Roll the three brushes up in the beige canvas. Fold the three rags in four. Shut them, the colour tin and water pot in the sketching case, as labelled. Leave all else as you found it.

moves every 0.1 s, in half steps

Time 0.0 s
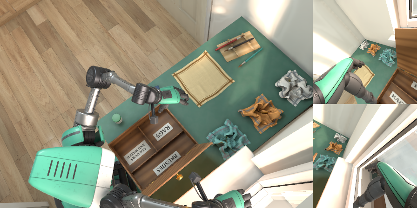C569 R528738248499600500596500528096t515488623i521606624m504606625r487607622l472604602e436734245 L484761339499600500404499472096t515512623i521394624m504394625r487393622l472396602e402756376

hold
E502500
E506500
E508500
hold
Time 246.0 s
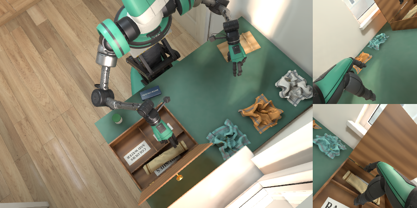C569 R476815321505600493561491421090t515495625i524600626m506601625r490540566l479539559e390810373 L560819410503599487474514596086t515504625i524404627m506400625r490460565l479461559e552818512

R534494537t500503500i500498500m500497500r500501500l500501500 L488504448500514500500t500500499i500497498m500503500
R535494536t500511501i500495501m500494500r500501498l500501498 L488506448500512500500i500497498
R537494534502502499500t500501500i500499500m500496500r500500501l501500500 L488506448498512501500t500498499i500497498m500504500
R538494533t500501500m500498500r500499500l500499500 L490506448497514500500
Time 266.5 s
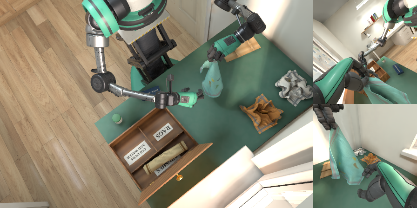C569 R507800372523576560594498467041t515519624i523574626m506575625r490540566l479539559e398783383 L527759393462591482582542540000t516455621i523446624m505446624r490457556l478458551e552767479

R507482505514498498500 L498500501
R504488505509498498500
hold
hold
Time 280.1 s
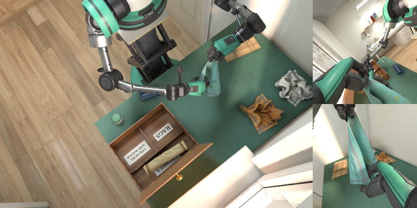C569 R517805390517571569597500476014t515532624i523561625m506561625r490541566l479539559e406788387 L527759393462591482582542540000t516455621i523446624m505446624r490457556l478458551e552767479

hold
R500500497
hold
Rt500505500i500497500m500496500
hold
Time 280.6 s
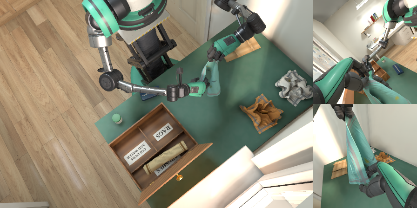C569 R517806389517571568597500476010t515534624i523560625m506559625r490541566l479539559e406788387 L527759393462591482582542540000t516455621i523446624m505446624r490457556l478458551e552767479

Ri500497500m500496500
Rt500504500i500497500m500495500
Rt500504500i500497500
Rt500504500i500497500m500495500
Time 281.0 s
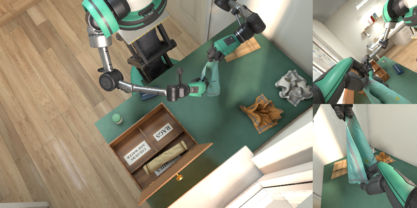C569 R517806389517571568597500476002t515539624i523557625m506555625r490541566l479539559e406788387 L527759393462591482582542540000t516455621i523446624m505446624r490457556l478458551e552767479

Rt500504500i500496500m500495500
Rt500505500m500495500
Rt500506499i500496500m500494499
Rt500507499i500495500m500494499
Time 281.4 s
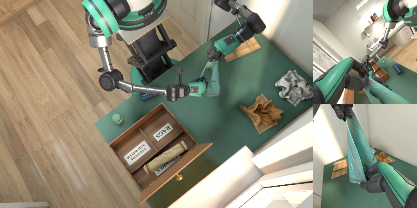C569 R517806389517571568597500476000t515539626i524554626m507551627r490541566l479539559e406788387 L527759393462591482582542540000t516455621i523446624m505446624r490457556l478458551e552767479

Rt500503499i500494500
Ri500493499m499498499
Rt500509497i499496498m499495497
Rt500517495i498495498m499492496r500500498l500501498
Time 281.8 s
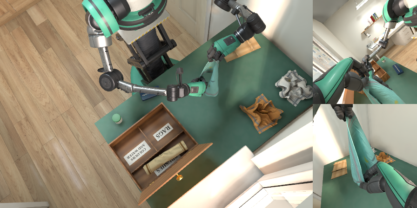C569 R517806389517571568597500476000t515537626i525550626m507550627r490541566l479539559e406788387 L527759393462591482582542540000t516455621i523446624m505446624r490457556l478458551e552768479

Rt501523492i497493496m499489494r500500497l501500497
Rt502524491i497491496m498488494l501501497
Rr500500497l501501497
Rr500500497
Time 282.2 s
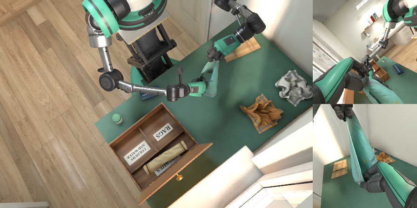C569 R517806389517571568597500476000t515539626i524551625m508550627r490541562l479540556e406788387 L527759393462591482582542540000t516455621i523446624m505446624r490457556l478458551e552768479

Rl500500498
Rr500500497l500500498
Rl500500498
Rr499501497l500501498
Rl500501498
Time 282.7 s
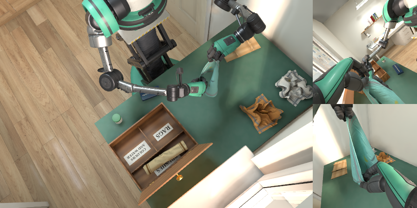C569 R517806389517571568597500476000t515539626i524551625m508550627r490541558l479540553e406788387 L527759393462591482582542540000t516455621i523446624m505446624r490457556l478458551e552768479

hold
Rr500501498l500501499
Rl500501499
Rr500501499
Rr500501499
Lt500494498i499503499m500504498
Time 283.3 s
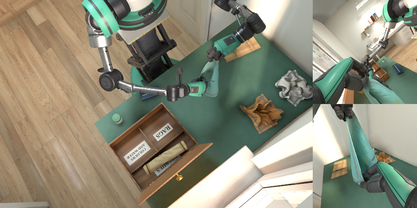C569 R517806389517571568597500476000t515539626i524551625m508550627r490542556l478542551e406788387 L527759393462591482582542540000t516455621i523446624m505446624r490457556l478458551e552768479

R501494492497498500500 L499504508t500493497i499504499m500505498
R502488483496496498500 L495510519500498500500
R504484476493496495500 L495512528t501492497
R503486472491496495500 L494510534500498500500m500505498
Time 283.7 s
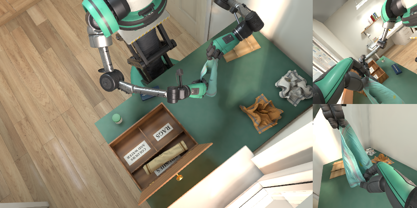C569 R517804386517572567597498478000t515539626i524550625m508550627r490543556l478542551e408786386 L527761397463591481581542540000t516455621i523446624m506447624r490457556l478458551e553770482

R501486467489494496500 L494510536502496499500i499504498
R503482463489494496500 L492514540i499505498
R503476463489494493500 L491520542502496499500
R503470463486492493500 L489526540
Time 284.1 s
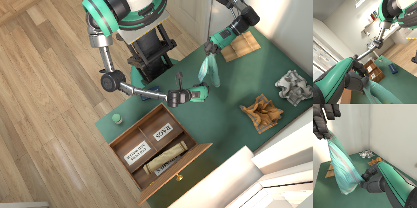C569 R518800379517577562598493482000t515539626i524550625m508550627r490543556l478542551e410783384 L525764405464591481581541543000t516455621i523446624m506447624r490457556l478458551e554773491

R504464468486492493500 L490530537502496499500
R504460471485492492500 L490534535502496499500e499512555
R504460476484492493500 L489536530502494499500
R503460482484490493500 L486536524502494499500
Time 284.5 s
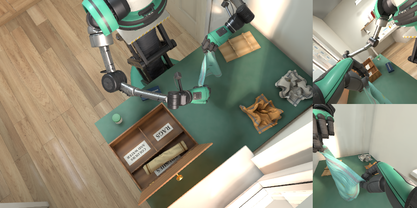C569 R519793372518582555598486489000t515539626i524550625m508550627r490543556l478542551e413779381 L523771412465592480579540546000t516455621i523447624m506447624r490457556l478458551e553776502

R503458487484490493500 L489536517502494499500
R501460492482490491500 L490536513502496499500
R500462497482490491500e498482488 L491534511502494499500
R500464500484490490500 L491532508500494497500
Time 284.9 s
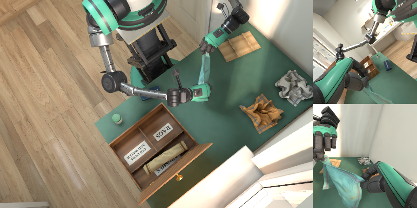C569 R519784370519588544598479500000t515539626i524550625m508550627r490543556l478542551e414775379 L521779415467592479577539550000t516455621i523447624m506447624r490457556l478458551e552778509

R500464503484490490500 L491528505500494497500
R498466504482490491500 L493528504502494499500
R497468505482490491500 L493528501502494499500
R496470508482490491500 L496528498502494499500
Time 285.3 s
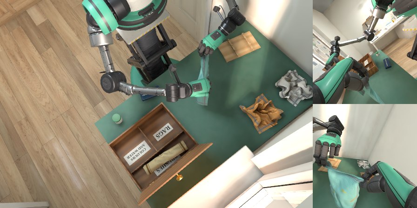C569 R519778371522591535596473510000t515539626i524550625m508550627r490543556l478542551e414773377 L519785415469593479576537554000t516455621i523446624m506447624r490457556l478458551e550780513

R496468511484490490500 L495528497500494497500
R496470511485490492500 L495526494500494497500
R496470514485492492500 L496526493502496499500
R496470514484492493500 L497524490502496499500m500505497
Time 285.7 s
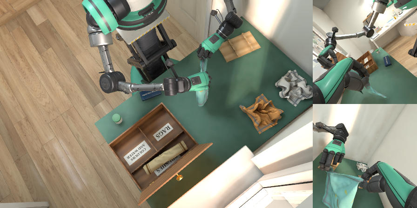C569 R518772373526593526593469519000t515540626i524550625m508550626r490543556l478542551e413771376 L519790414471593478574536557000t516455621i523446624m506447624r490457556l478458551e549781514

R494472515486492493500 L497524490502494499500
R494472518486492493500 L495524488
R495474519489492493500 L497524487502496499500m500505498
R495474519489494493500m497489494 L498522486502496499500
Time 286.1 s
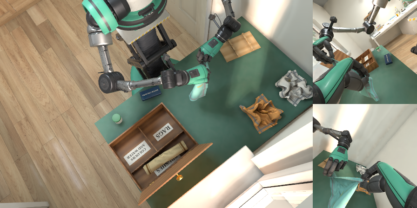C569 R518767376529594518590467528000t515539626i524550625m508550626r490543556l478542551e412770376 L518795411473594478572535559000t516455621i523446624m506447623r490457556l478458551e548783513

R495478519491494495500 L500520484502496499500t500492497
R495478519491494495500 L500518484
R496482517492494496500 L500516484500496497500
R494484515495496497500 L498516486
